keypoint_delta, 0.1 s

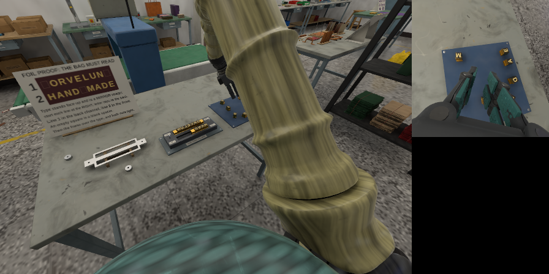R 163 447 782, 48 87 5, 9 1 -100, 25. Base. Camera 542, 0 72 70, 100 0 0

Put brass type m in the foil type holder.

R523503545516499453481499456 B500500500
